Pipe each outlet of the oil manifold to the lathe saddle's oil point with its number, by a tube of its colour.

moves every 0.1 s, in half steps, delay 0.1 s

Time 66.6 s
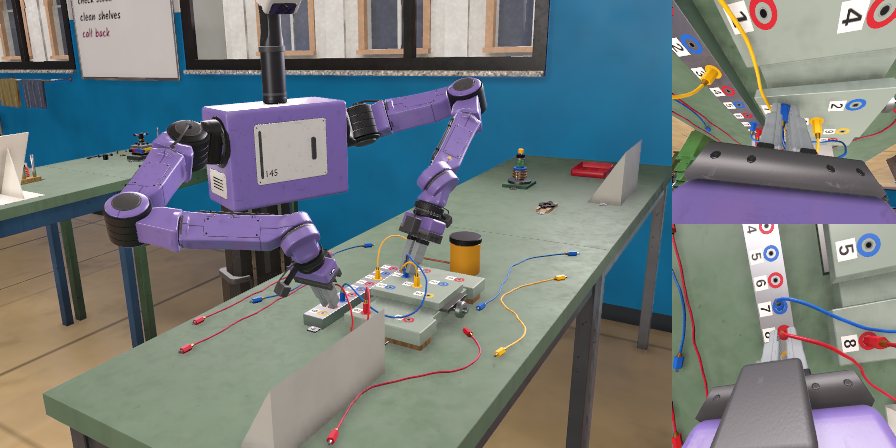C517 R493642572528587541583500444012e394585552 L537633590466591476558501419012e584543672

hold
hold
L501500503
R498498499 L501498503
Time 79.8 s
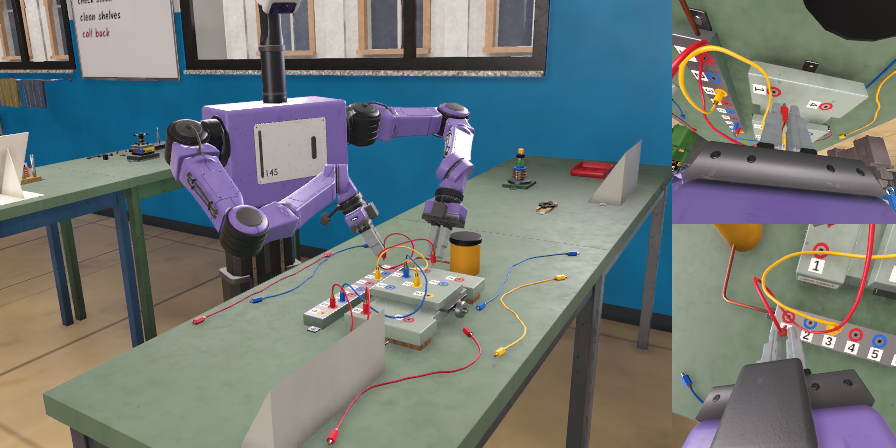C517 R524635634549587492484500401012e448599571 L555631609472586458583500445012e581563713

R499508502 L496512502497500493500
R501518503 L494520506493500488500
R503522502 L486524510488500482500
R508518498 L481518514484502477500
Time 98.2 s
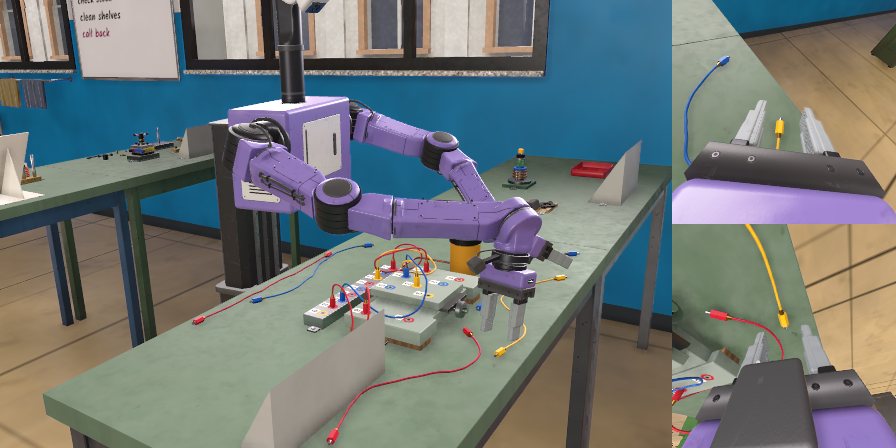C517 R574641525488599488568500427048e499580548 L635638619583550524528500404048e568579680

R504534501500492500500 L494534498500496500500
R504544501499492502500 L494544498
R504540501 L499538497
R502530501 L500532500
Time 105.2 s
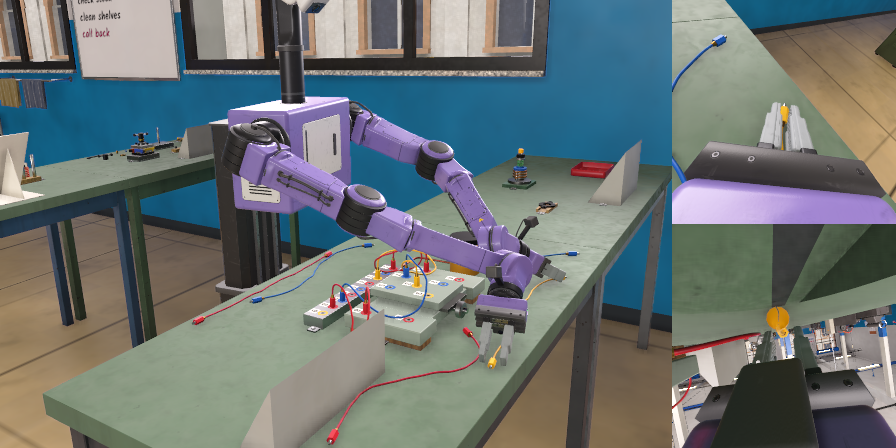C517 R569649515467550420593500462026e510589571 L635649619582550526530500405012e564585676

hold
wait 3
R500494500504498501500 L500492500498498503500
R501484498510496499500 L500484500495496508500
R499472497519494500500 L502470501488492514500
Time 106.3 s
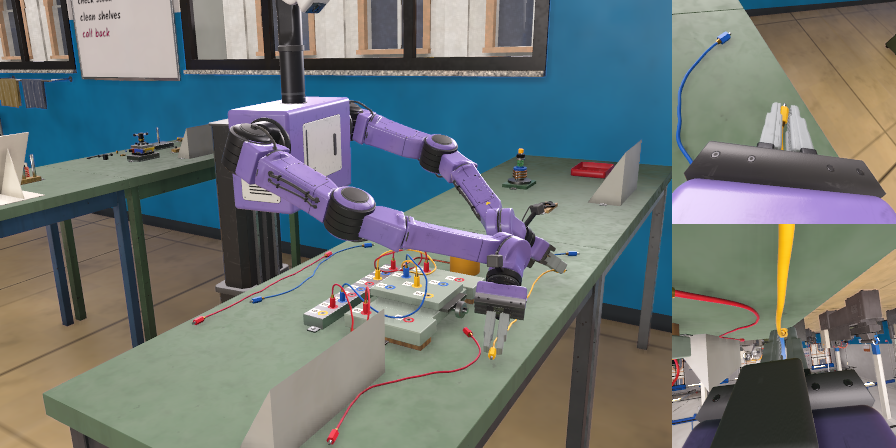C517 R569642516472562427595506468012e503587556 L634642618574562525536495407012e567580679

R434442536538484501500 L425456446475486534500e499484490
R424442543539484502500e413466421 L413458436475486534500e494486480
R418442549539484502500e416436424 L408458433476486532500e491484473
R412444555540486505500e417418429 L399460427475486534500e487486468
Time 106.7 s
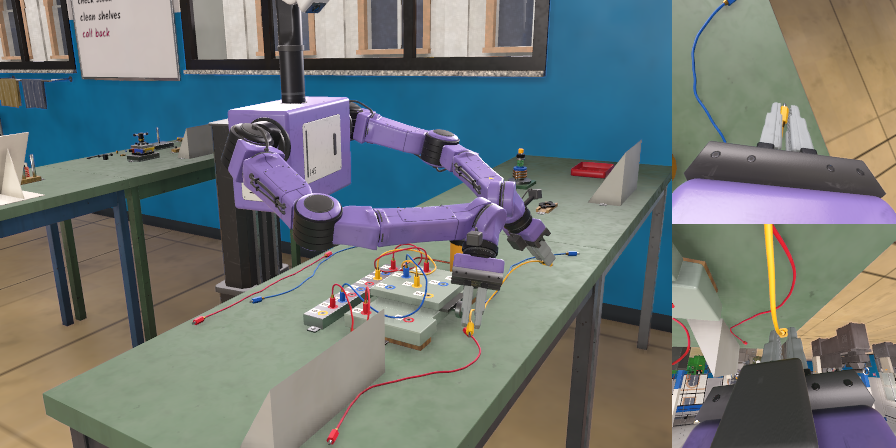C517 R558632522479578441598511481012e487585540 L622634609557580519545489412012e568577678

R407446559542486506500 L394460424475486534500e484486466
R404446559543486504500 L391462422475486534500e481488464
R403448561541486503500 L392462420475486534500e479488460
R403452561541486503500 L391462419475486534500e476490463
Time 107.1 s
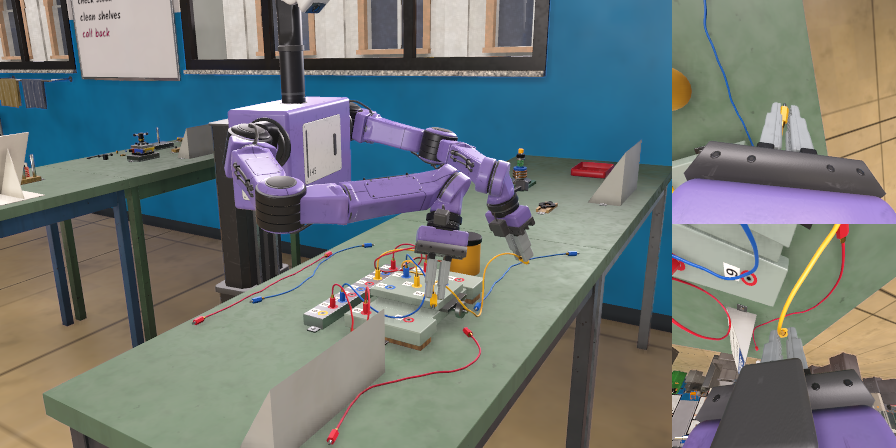C517 R542622531483590459599516495012e471573528 L603627595538592510556486418012e565574672

R402456562541486503500 L391464419475486534500e475490462
R403460561541484503500 L392466420475486534500e474490464
R405466562541484503500 L393470423475486534500e474494466
R405474562541484503500 L396474425474488533500e476500470
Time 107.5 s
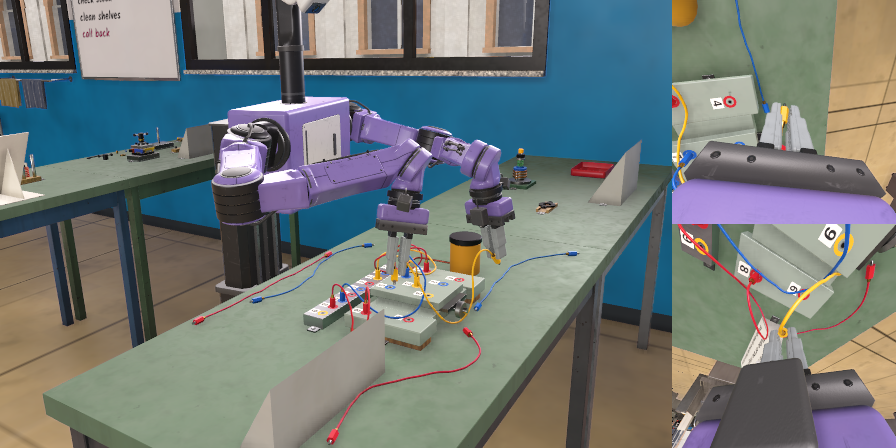C517 R522612543486598483598516510012e449566524 L581620578514599496567487427012e559572662

R407484561541484503500 L399478427474488533500e477506473
R410500558541484503500 L408486433475486534500e477512480
R415518557541484503500 L413494439475486534500e481520485
R421544551541484503500 L427508447475486534500
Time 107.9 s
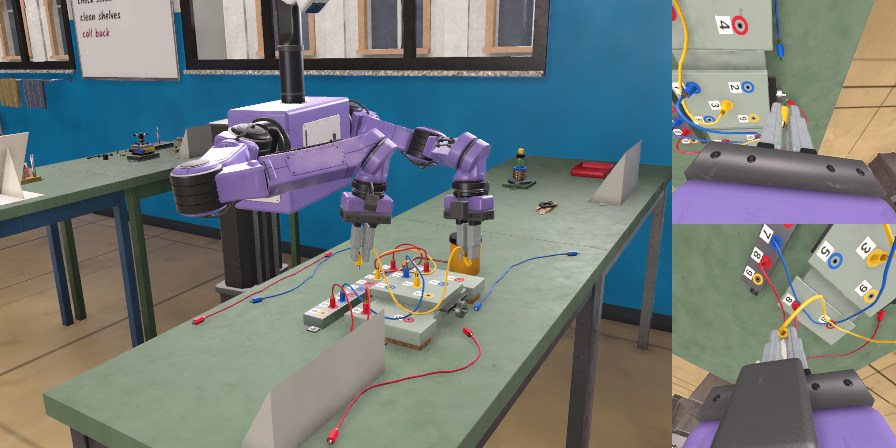C517 R507610553485599503596514523012e435563525 L565616566497598482574490433012e556572659

R428568548541484503500 L442522457474486533500
R439586542542486501500 L466546475475488531500
R452592533540486500500 L485564490480490527500e502564530
R471586519536486500500 L491564506485492519500
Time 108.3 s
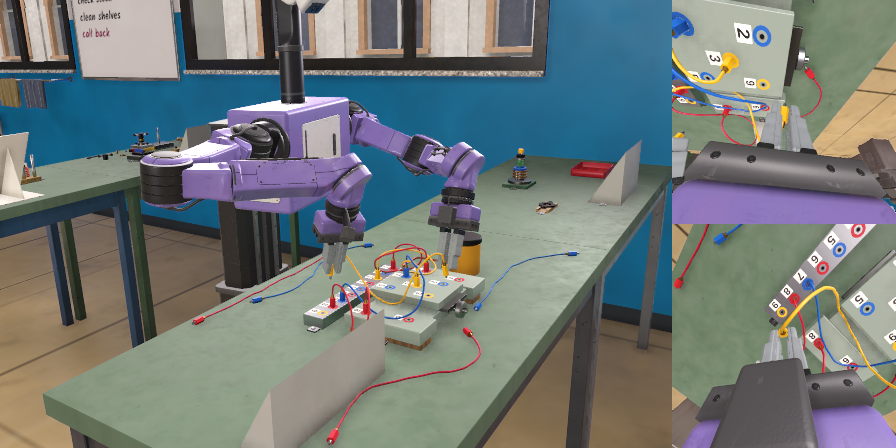C517 R493621561482595526593508535012e421560529 L553620557480592466581496441012e555579659

R487572508529488500500 L482546517492496512500
R496554502521492501500 L466526526495498504500
R500538500512494500500 L459512530499500502500
R500522500 L467504524
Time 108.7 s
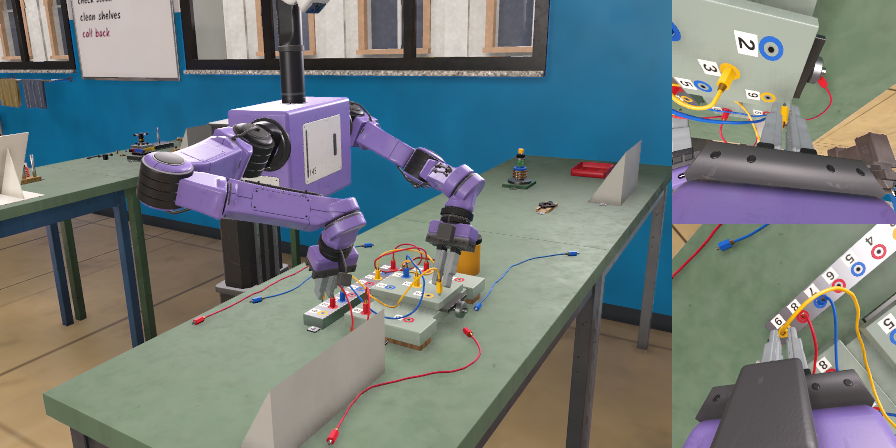C517 R489634564478588543590501543012e421562529 L550629559473587459583500444012e556588666

L484500513
hold
hold
hold
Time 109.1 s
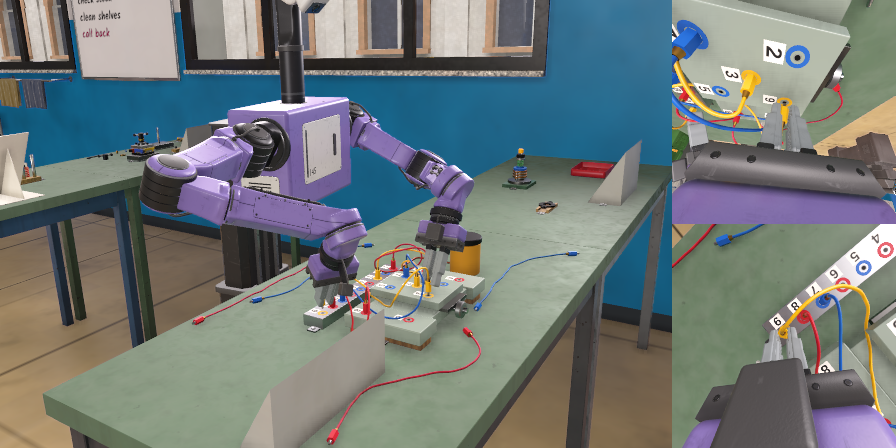C517 R489637564478587545590500544012e422563529 L546629563473587459583500444012e558589669

R501506503 L500504500
R501512503503502499500 L499508502499500502500
R501516503 L499512502e494512501
R500516500 L500516500e493514500
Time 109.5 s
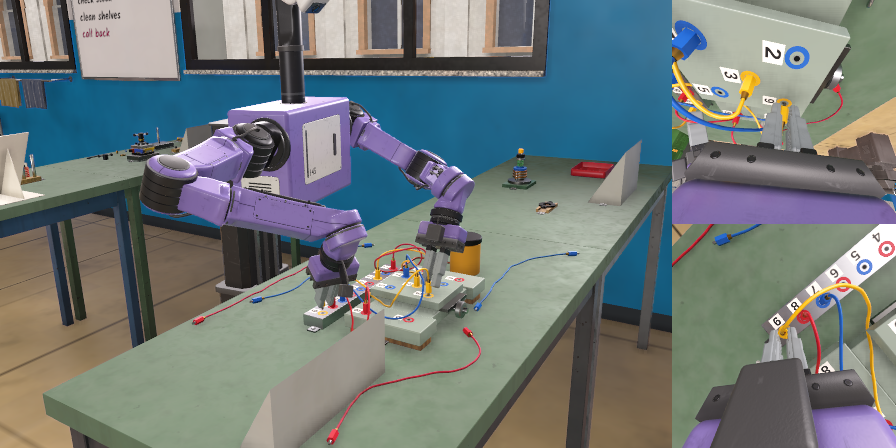C517 R489638564478587545590500544012e423563529 L546630562472587459583500444012e557590669

R500516500 L500520500
R500516500 L503524499
R501516498
R501520496 L503520499
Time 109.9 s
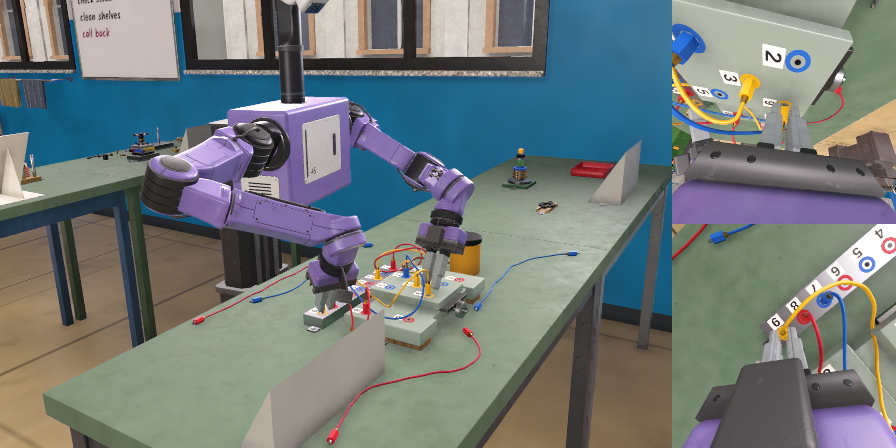C517 R489640564478586546590499544012e423563528 L546631563472586457583500444012e557591669

R501522496
R501520496497500501500
hold
hold
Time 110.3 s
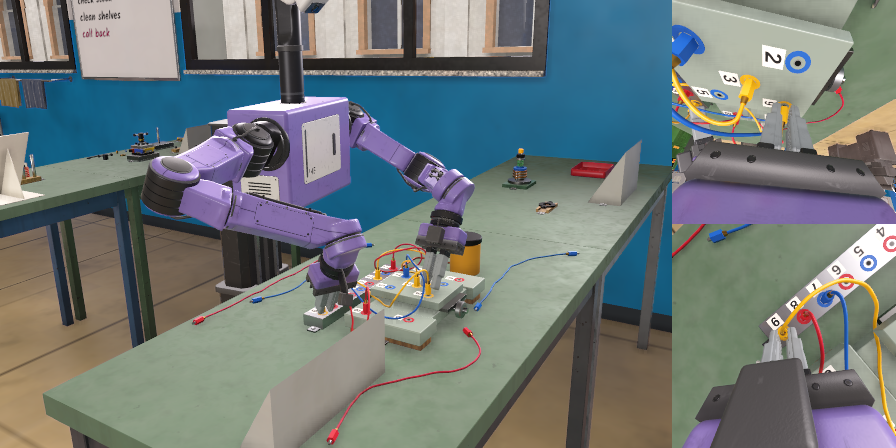C517 R489642564478586547590499544012e424564528 L546631563471585457583499444012e557591669

hold
R501514496 L504522498
R501518496 L504526498
R501520496 L504530498
R501520496 L504532498
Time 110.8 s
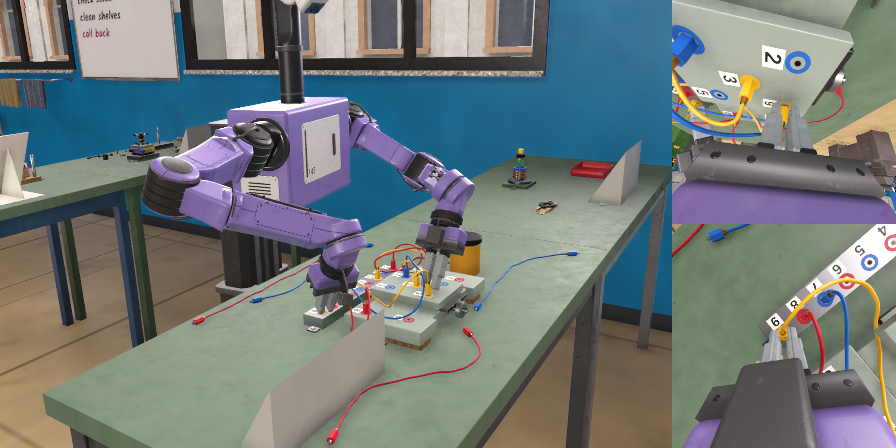C517 R489642564478586546590499544012e424564528 L546631563471585457583500444012e557591669

hold
R501516496
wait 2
R501506496 L503512499
R501500498 L502504501
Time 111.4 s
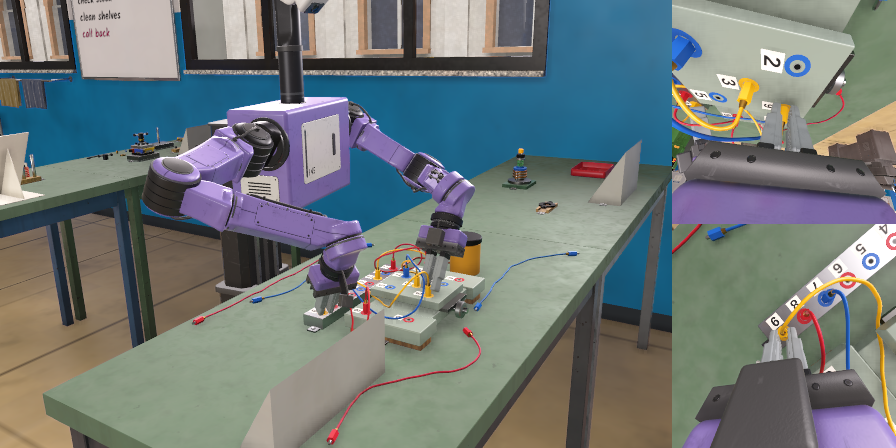C517 R489642564478586546590499544012e424564528 L546632563471585456583500444012e557592669

R501498498 L502502501
L500500500
hold
hold
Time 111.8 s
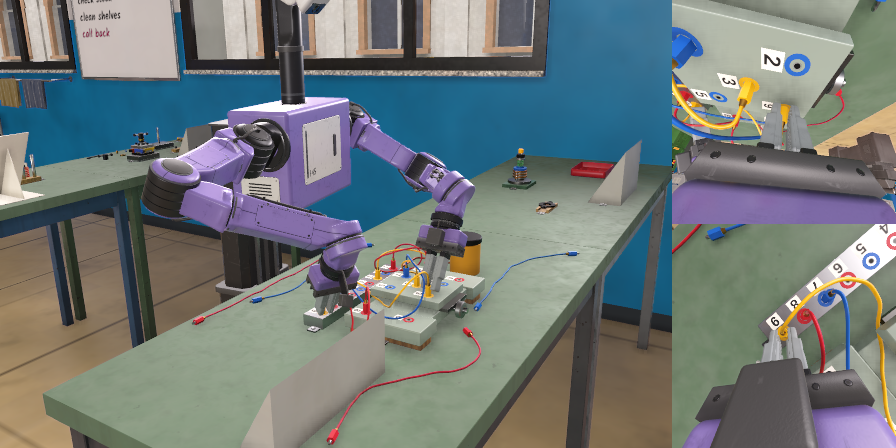C517 R489642564478586546590500544012e424564528 L546632563472586458583500444012e557591669

R500498500500500500515 L500500500501500498515
hold
R500498500
hold
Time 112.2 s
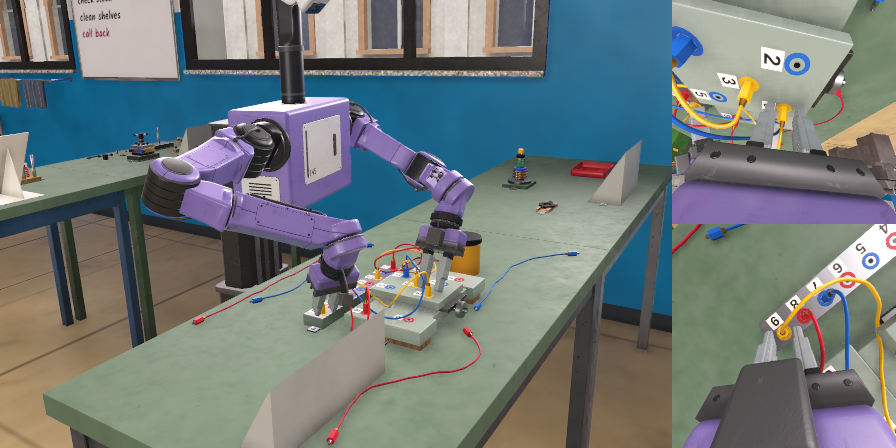C517 R489642564478586546590500544027e424564528 L546632563472587459583500444027e557591669

R501498498 L501500503
R503490495 L504490505
R506476487 L508478513e508498510
R511456476498506503500 L515456521501502498500e516488515
R514438468498514511500 L521436530502504494500e524476518
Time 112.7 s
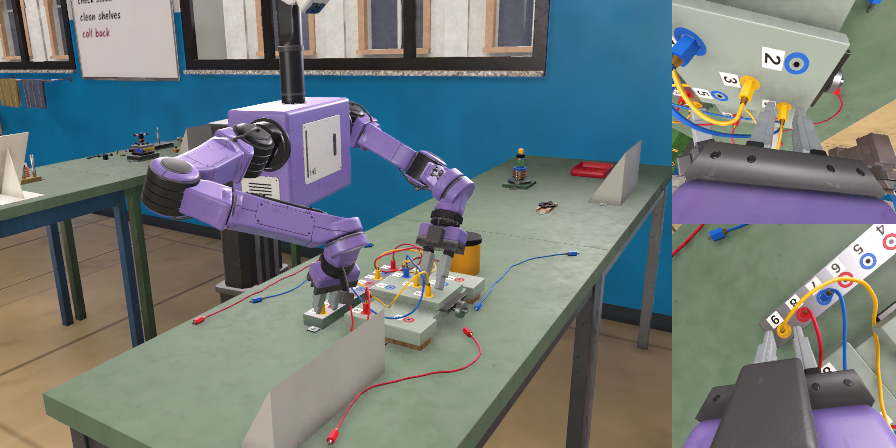C517 R490640563478586546590500544027e424564528 L547630563472587459583500444027e558590670

R516418465496526517500 L524416533504508486500e528456511
R516406465497532522500 L524406533506510483500e527444506
R516402468496536524500 L528416530509512479500e523442501
R516408472495536526500 L532434528509514479500e518450502
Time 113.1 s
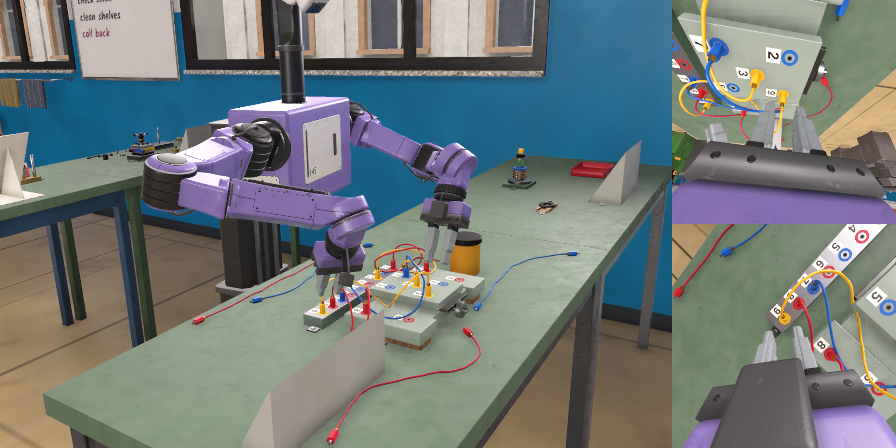C517 R492627557477585547595508531027e423562529 L551617569477589461581496441027e562584673

R517422478494538527500 L537458527509514479500e513462502
R519440482496538528500 L543472526508514481500
R520458484496538528500 L548484525509512479500
R520470484497538527500 L551492524509512479500
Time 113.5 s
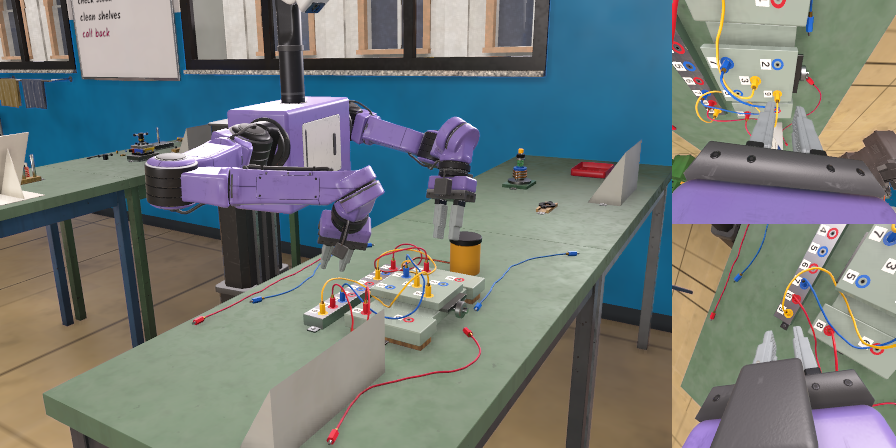C517 R495612552475583550597525508027e425561528 L557607574486594468574489434027e565576673

R519480486496536528500 L551500524509512479500
R519488486497536527500 L551504524508512481500e506494509
R520494487494536527500 L553508525509512479500e505498510
R522496488494538527500 L554510523509512479500e503502509
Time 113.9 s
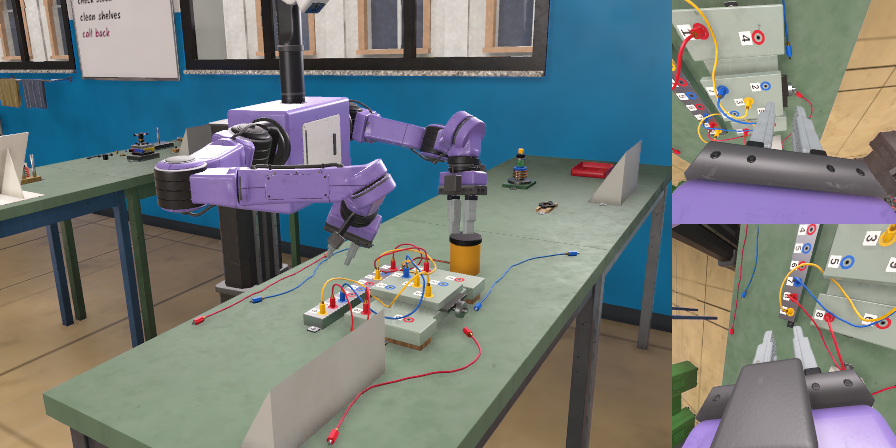C517 R499607549473580554590541485027e430562526 L566606579496596474567483428027e567573675

R521498490494538527500 L554512523507512478500
R519502489495536526500 L554512523507512478500
R519504489495536526500 L554514523507514478500
R521504490496536528500 L554512523509514479500
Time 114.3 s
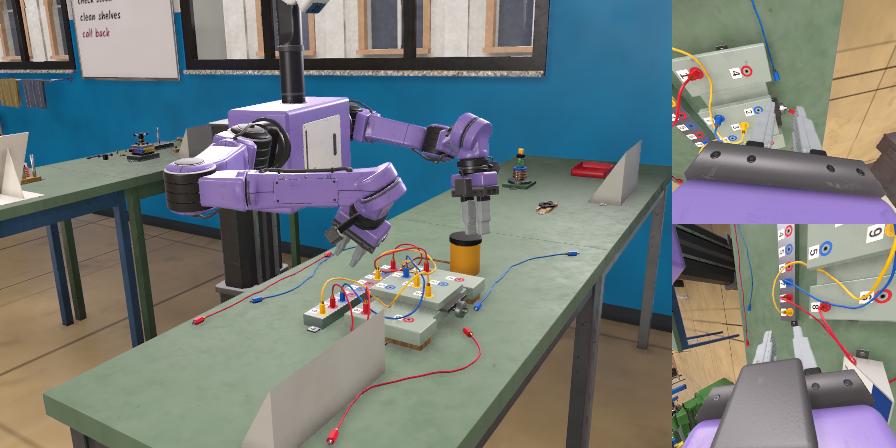C517 R503607547473577558574555461027e435563525 L577609583508597479558478421027e568572678

R521504490496536528500 L555514522508512481500
R522506488496536528500 L555514522508512481500e504506512
R520506487494536527500 L554514523506512480500e505510518
R521506490494536527500 L554512523507512478500e505510515
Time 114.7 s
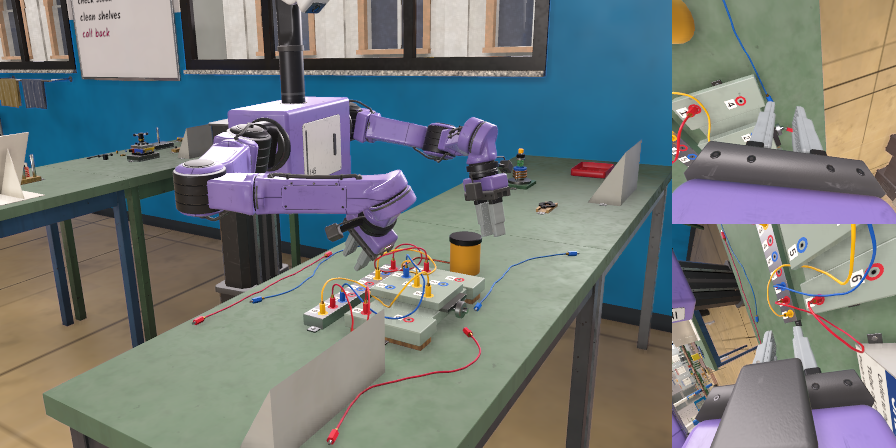C517 R507608545473574562555564446027e439564525 L586611587517597482549476416027e569572679

R521506490494536527500 L554512523507512478500e505508515
R521506490494536527500 L554512523509512479500
R522506488494536527500 L554512523509512479500
R522506488497536527500e520506499 L554510523509512479500
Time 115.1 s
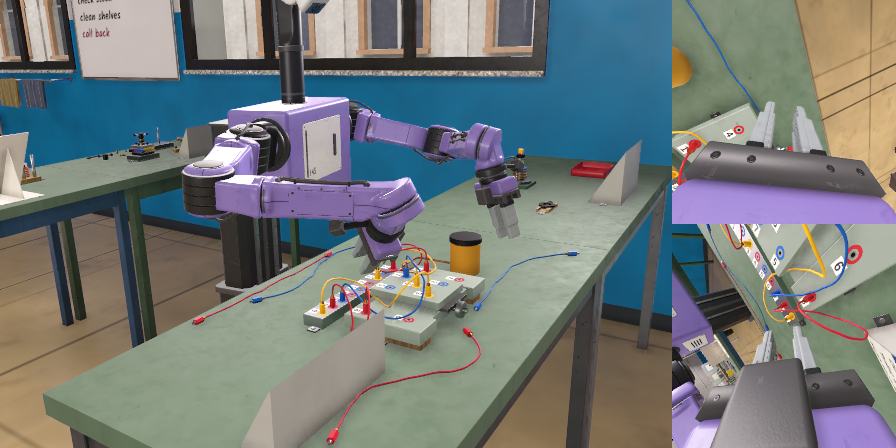C517 R511609543475572565529570434027e443564524 L596613591528595485539474412027e570574682

R522506488497536527500e520508499 L553510525507512478500
R522506488496536528500 L553508525507512478500
R522506488494536527500 L551508524506514480500
R522506488494534527500 L554508523509512479500
